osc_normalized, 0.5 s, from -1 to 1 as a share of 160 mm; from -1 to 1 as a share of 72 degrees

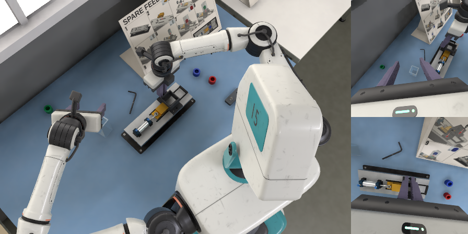R 477 -17 82, 0 0 -100, 25 -97 0, 9. L 491 241 219, 52 -37 -77, -58 -82 0, 72. Base. Camera 0 277 1197, 30 -24 -92, -53 -85 4

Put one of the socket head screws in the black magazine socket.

[0.000, 0.001, -0.038, 0.000, 0.000, 0.000, 1.00, 0.000, 0.000, 0.000, 0.000, 0.000, 0.000, -0.13, 0.000, 0.000, 0.000]
